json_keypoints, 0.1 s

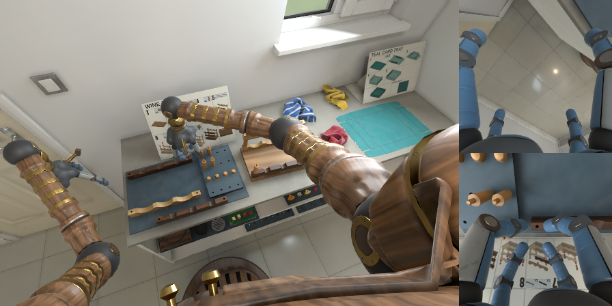R 697 4 119, -1 -2 -100, 70 71 -2, 45, tips 0 -32 178, 32 0 179, 0 32 179, -32 0 179. L 638 481 124, 0 0 -100, 0 -100 0, 195, tips 0 110 179, 110 0 179, 0 -110 179, -110 0 179. Base. Head -18 56. Camera 106 -20 941, 53 -17 -83, -30 -95 0
{"right": {"points": [698.1, 5.7, 238.7, 674.1, -19.6, 119.4, 719.4, 26.6, 118.1], "thumb": [0.0, -32.0, 178.5], "index": [32.2, -0.1, 179.2], "middle": [0.1, 32.3, 179.1], "ring": [-32.3, -0.3, 179.1]}, "left": {"points": [638.3, 480.6, 244.4, 638.1, 372.9, 124.3, 638.2, 588.3, 124.5], "thumb": [0.0, 109.8, 178.8], "index": [109.7, 0.0, 178.9], "middle": [0.0, -109.7, 178.8], "ring": [-109.8, 0.0, 178.8]}, "base": [0.0, 0.0, 0.000], "head": [-0.307, 0.979]}

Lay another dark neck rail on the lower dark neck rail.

{"right": {"points": [699.4, 55.3, 224.9, 677.0, 31.2, 105.1, 721.8, 77.4, 104.7], "thumb": [0.0, -31.6, 178.3], "index": [32.6, -0.1, 179.4], "middle": [0.0, 32.4, 179.2], "ring": [-32.6, -0.5, 178.6]}, "left": {"points": [638.3, 480.5, 244.3, 638.0, 372.9, 124.2, 638.1, 588.3, 124.4]}, "base": [-0.1, 0.0, 0.000]}
